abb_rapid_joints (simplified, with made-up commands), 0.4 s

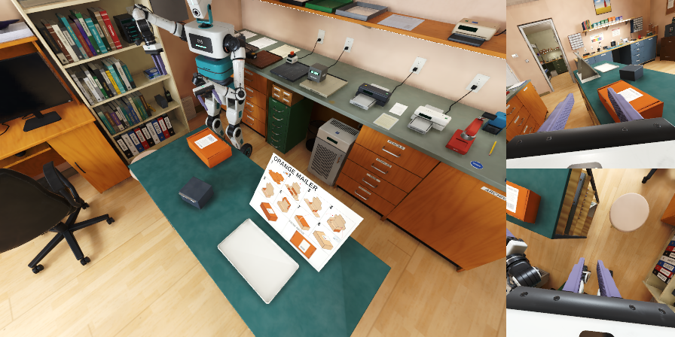R joints 126 26 -108 90 -55 77 60, 471 -55 280, 6 21 -98, -2 -98 -21, 30. L joints 26 20 -35 116 -55 -113 -127, 496 372 199, 46 87 -19, 86 -49 -12, 81. Torso joints 399. Base. Camera 1282 1190 920, -53 -36 -77, -55 84 -2
T_ROB_R: MoveAbsJ [125.5,25.5,-108.0,89.9,-54.9,77.2,60.0], v10, fine, tool0;
T_ROB_R: g_MoveTo 30.0;
T_ROB_L: MoveAbsJ [25.6,20.4,-35.2,115.8,-54.8,-112.8,-127.0], v10, fine, tool0;
T_ROB_L: g_MoveTo 80.8;
Set_torso [398.8];
Set_base [0.0,0.0,0.0];

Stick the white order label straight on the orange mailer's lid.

Stop;
